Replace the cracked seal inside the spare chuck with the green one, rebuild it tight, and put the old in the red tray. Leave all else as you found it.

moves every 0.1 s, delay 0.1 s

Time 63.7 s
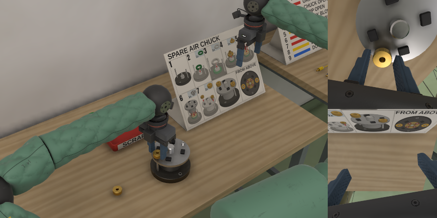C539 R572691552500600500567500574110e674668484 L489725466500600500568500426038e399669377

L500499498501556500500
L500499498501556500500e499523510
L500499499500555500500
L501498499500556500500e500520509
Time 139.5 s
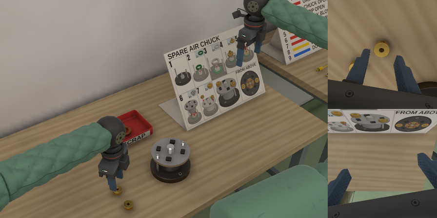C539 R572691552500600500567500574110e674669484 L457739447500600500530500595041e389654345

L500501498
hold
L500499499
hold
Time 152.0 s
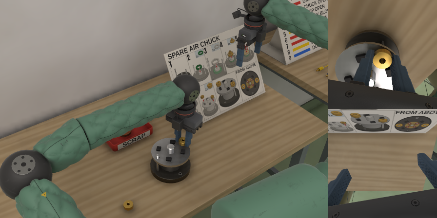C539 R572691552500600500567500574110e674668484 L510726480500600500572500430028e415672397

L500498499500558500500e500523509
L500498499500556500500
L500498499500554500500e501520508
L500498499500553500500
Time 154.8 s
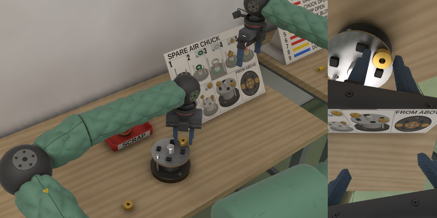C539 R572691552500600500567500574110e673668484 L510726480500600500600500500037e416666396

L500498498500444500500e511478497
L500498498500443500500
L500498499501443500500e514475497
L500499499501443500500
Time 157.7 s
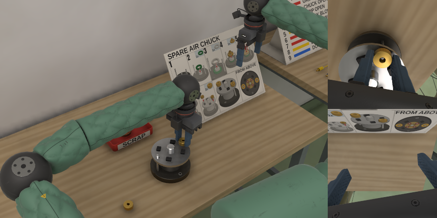C539 R572691552500600500567500574110e673668484 L510726480500600500563500422029e414675398

L501499499500557499500e501522509
L501499499500555499500
L501499499500554500500
L501499499500553500500e502517507
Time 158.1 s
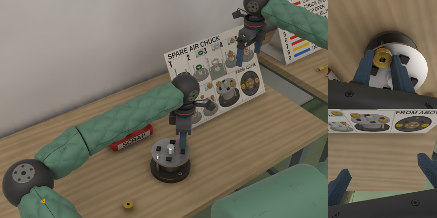C539 R572691552500600500567500574110e673668484 L510726480500600500484500401029e413683400

L501499499500554500500
L501499498500553500500
L500499498500554500500e503517507
L500499498500553500500
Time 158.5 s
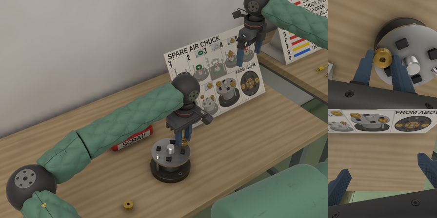C539 R572691552500600500567500574110e674668484 L510726480500600500418500443029e413690402

L500499498500549500510e503506504
L500499498500518500509e503493501
L500499498500482500500
L500499498500458500500
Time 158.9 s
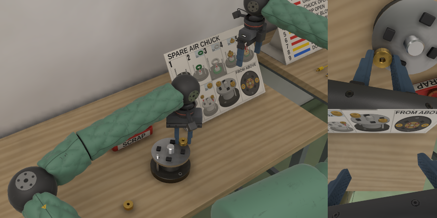C539 R572691552500600500567500574110e674668484 L510726480500600500400500499032e413691402

L500499499500449500500e504487500
L500498499500446500500
L501497499500445500500
L500498498500444500500e504485499
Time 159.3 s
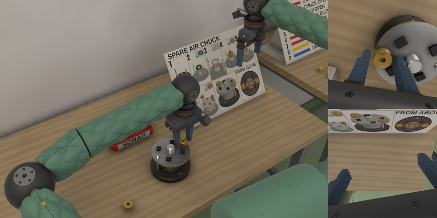C539 R572691552500600500567500574110e673668484 L510726480500600500424500434038e413685401

L500498499500443500500
L500498498500444500500e505485499
L500499499500443500500
L500498499500444500500e505483498
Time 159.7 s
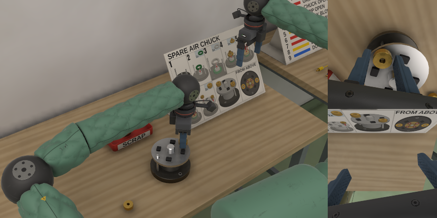C539 R572691552500600500567500574110e673668484 L510726480500600500500500400038e414677399

L500498498500443500500
L500498498501444500500e507481498
L500499498500444500500
L500497499500444500500e510479498
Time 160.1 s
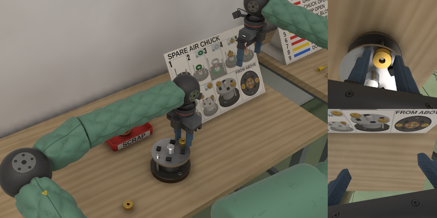C539 R572691552500600500567500574110e674668484 L510727480500600500575500434038e415668396

L500498499500443500500
L500498499500445500500e511479498
L500498499500444500500
L500498498501443500500e514476497
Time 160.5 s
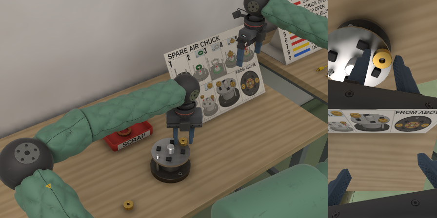C539 R572691552500600500567500574110e674668484 L510726480500600500599500513038e419658393

L500499498501442500500e516474496
L500498498500442500500
L500498499500442500500e520474497
L500498499500442500500
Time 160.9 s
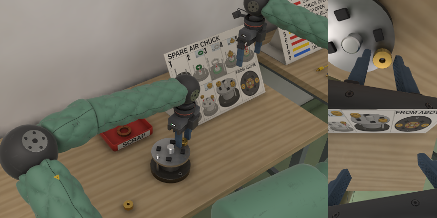C539 R572691552500600500567500574110e674668484 L510726480500600500553500585038e425645390

L501498498501442500500e525472496
L500498498501443500481
L500498499500463500500e520484500
L500498499500487500500
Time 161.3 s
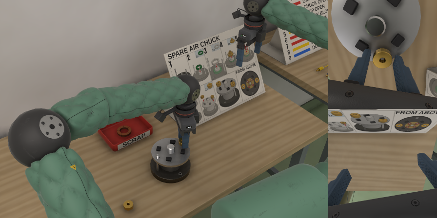C539 R572691552500600500567500574110e673668484 L510726480500600500469500595038e435631386

L499499499
hold
hold
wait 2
L499499498500521500500
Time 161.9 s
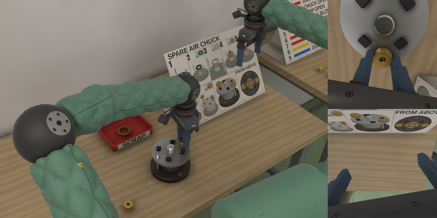C539 R572691552500600500567500574110e673668484 L510726480500600500458500591029e437629385

L499499498500543500500e481529513
L499499499500554500500
L499499499500558499500e478537515
L500499499500559499500
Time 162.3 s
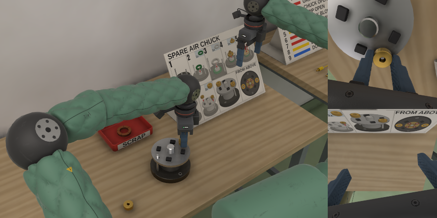C539 R572691552500600500567500574110e673668484 L510726480499600500509500600029e430638388

L500499499500560500500e484537515
L500499499500560500500
L500499499500557500500e488534513
L500499499500557499500
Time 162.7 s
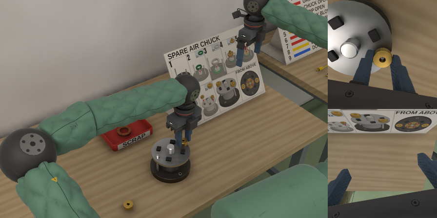C539 R572691552500600500567500574110e673668484 L510726480500600500583500556029e422651391

L500499499500557499500e491532512
L500499500500557499500
L500499500501557499500e494530511
L500499500501558499500
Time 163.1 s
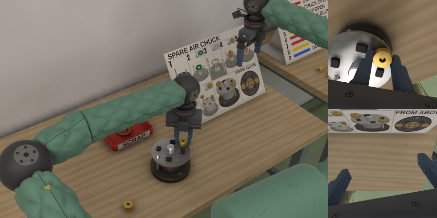C539 R572691552500600500567500574110e673668484 L510726480500600499593500464029e416665395

L500499499500557499500e496528510
L501499499500558499500
L501499499500558500500e499526510
L501499499500557500500
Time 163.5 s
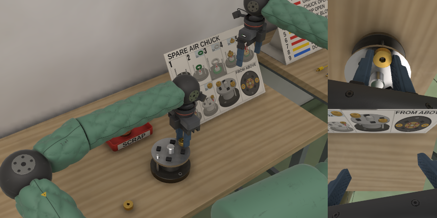C539 R572691552500600500567500574110e673668484 L510726480500600500534500406029e414675398

L501499499500557499500e500523509
L501499499500558499500
L501499499500557500500
L501499498500555500500e501522508
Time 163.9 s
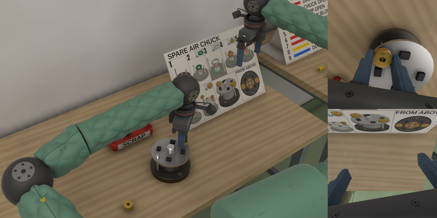C539 R572691552500600500567500574110e674668484 L510726480500600500462500408029e413681400

L501499498500555500500
L501499498500554500500e503516507
L501499498499554500500
L500499498499545500510
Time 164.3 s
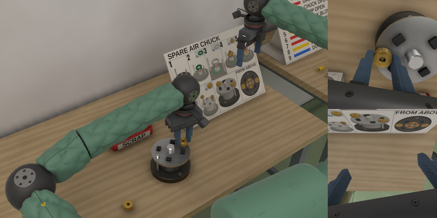C539 R572691552500600500567500574110e674668484 L510726480500600500406500465029e413688401

L500499498500513500509
L500499498500476500500e502496501
L500498498500456500500
L501498499500449500500e503489500
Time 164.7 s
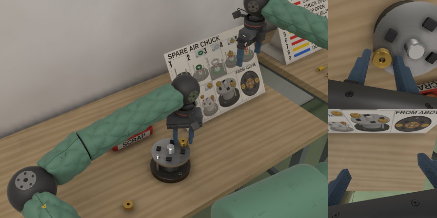C539 R572691552500600500567500574110e674668484 L510727480500600500401500484038e413690402

L500498499500446500500
L500498499500446500500e503487499
L500498498500445500500
L500498498500445500500e504486499
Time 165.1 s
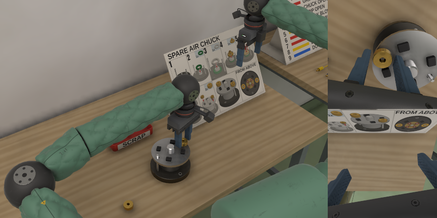C539 R572691552500600500567500574110e674668484 L510727480500600499442500418038e413684400

L500498498500445500500
L500498499500443500500e506483499
L500498499500444500500
L500498499500445500500e506482498
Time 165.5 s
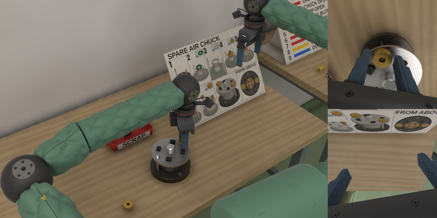C539 R572691552500600500567500574110e674668484 L510726480500600499523499403038e414676398

L500498499500443500500
L500498498500443500500e508481498
L500498498500444500500
L500498499500445500500e510480498
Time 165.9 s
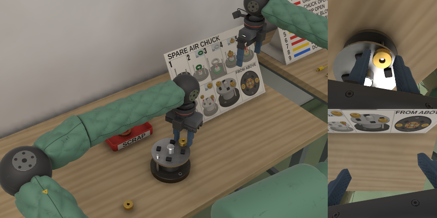C539 R572691552500600500567500574110e674668484 L510726480500600500589500454038e416666396

L500498499500444500500
L500498499501444500500e512477497
L500499498500444500500
L500498498500442500500e516475497
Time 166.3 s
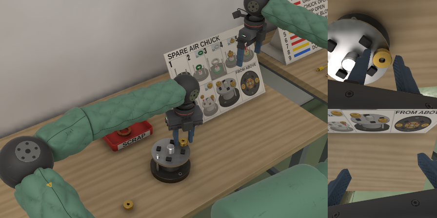C539 R572691552500600500567500574110e673668484 L510726480500600500594500535038e420655393

L500498499500441500500
L500498499500442500500e520473497
L500498498500441500500
L500498498501441500500e525472496
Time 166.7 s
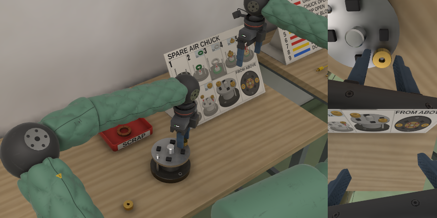C539 R572691552500600500567500574110e673668484 L510726480500600500532500595038e427642389

L500499498501445500481
L500498499500465500500
L500498499
L500498499500499500500
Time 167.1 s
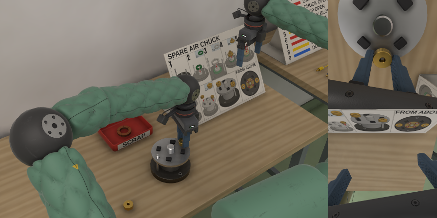C539 R572691552500600500567500574110e673668484 L510726480500600500460500591029e435631386

hold
hold
L500498499500520500500e493514509
L500498499500541500500
